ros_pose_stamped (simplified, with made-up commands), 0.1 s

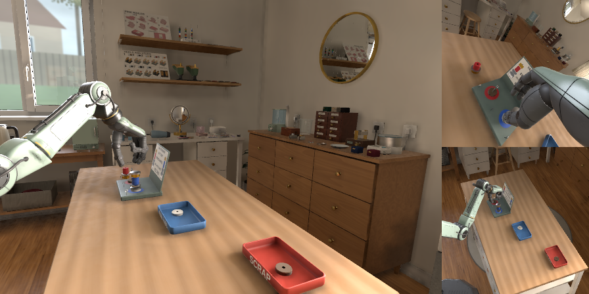R 372 584 123, 0 0 -100, 58 82 0, 42, tips 20 25 148, 31 87 150, 8 87 150, -13 48 80. Base. Camera 698 -331 345, 0 98 -18, 100 0 2
pose: {position: {x: 0.3723, y: 0.5839, z: 0.1233}, orientation: {x: 0.304, y: 0.953, z: 0.000, w: 0.002}}
gripper: {position: 0.0424}
thumb: {thumb_x: 0.0196, thumb_y: 0.0253, thumb_z: 0.1483}
index: {index_x: 0.0308, index_y: 0.0869, index_z: 0.1501}
middle: {middle_x: 0.0078, middle_y: 0.0867, middle_z: 0.1497}
ring: {ring_x: -0.0135, ring_y: 0.0481, ring_z: 0.0796}
base: {forward: 0.0000, left: 0.0000, turn_left: 0.000}

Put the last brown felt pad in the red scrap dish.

pose: {position: {x: 0.3559, y: 0.6191, z: 0.1241}, orientation: {x: 0.304, y: 0.953, z: -0.001, w: 0.002}}
gripper: {position: 0.0427}
thumb: {thumb_x: 0.0198, thumb_y: 0.0254, thumb_z: 0.1483}
index: {index_x: 0.0309, index_y: 0.0873, index_z: 0.1501}
ring: {ring_x: -0.0134, ring_y: 0.0482, ring_z: 0.0798}
base: {forward: 0.0001, left: 0.0000, turn_left: 0.000}
